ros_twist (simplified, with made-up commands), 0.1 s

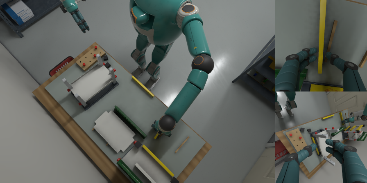R 468 -90 316, 4 60 -80, 28 76 59, 23, tips 0 -21 145, 12 20 147, -12 20 147. L 529 527 38, -1 0 -100, -13 99 0, 23, tips 0 21 145, 12 -19 146, -12 -20 146. Base. Camera 736 526 1092, -25 -23 -94, -70 72 1

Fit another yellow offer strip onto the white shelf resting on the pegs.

right_twist: {linear: {x: 0.000, y: 0.000, z: 0.000}, angular: {x: 0.00, y: 0.00, z: 0.00}}
right_gripper: {position: 0.023}
right_thumb: {thumb_x: 0.000, thumb_y: 0.000, thumb_z: 0.000}
right_index: {index_x: 0.000, index_y: 0.000, index_z: 0.000}
right_middle: {middle_x: 0.000, middle_y: 0.000, middle_z: 0.000}
left_twist: {linear: {x: -0.002, y: -0.001, z: -0.008}, angular: {x: 0.00, y: 0.00, z: 0.00}}
left_gripper: {position: 0.023}
left_thumb: {thumb_x: 0.000, thumb_y: 0.000, thumb_z: 0.000}
left_index: {index_x: 0.000, index_y: 0.000, index_z: 0.000}
left_middle: {middle_x: 0.000, middle_y: 0.000, middle_z: 0.000}
cmd_vel: {linear: {x: 0.000, y: 0.000}, angular: {z: 0.00}}
